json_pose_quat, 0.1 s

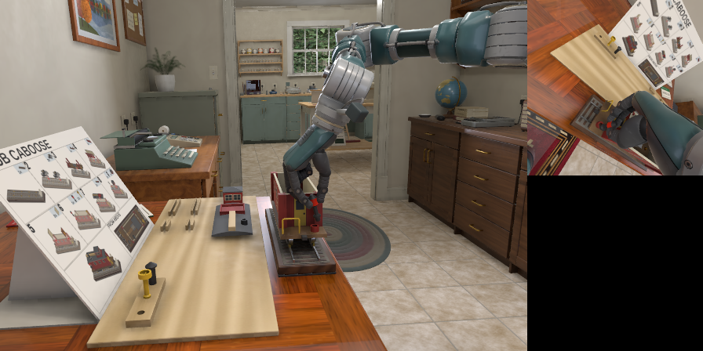R 447 -235 136, -25 -9 -96, 95 -24 -22, 7, tips 15 35 124, 24 58 125, 6 56 126, -10 43 56, -22 42 51. Base. Camera 749 438 358, -28 -93 -23, -95 30 -3
{"arm": {"position": [0.447, -0.235, 0.136], "rotation": [0.042, -0.776, -0.617, 0.126], "gripper": 0.007, "thumb": [0.015, 0.035, 0.124], "index": [0.024, 0.058, 0.125], "middle": [0.006, 0.056, 0.126], "ring": [-0.010, 0.043, 0.056], "little": [-0.022, 0.042, 0.051]}, "base": [0.000, 0.000, 0.000]}

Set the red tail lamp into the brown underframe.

{"arm": {"position": [0.448, -0.235, 0.135], "rotation": [0.040, -0.776, -0.617, 0.125], "gripper": 0.000, "thumb": [0.016, 0.049, 0.119], "index": [0.022, 0.050, 0.123], "middle": [0.005, 0.049, 0.122], "ring": [-0.011, 0.044, 0.055], "little": [-0.021, 0.042, 0.051]}}
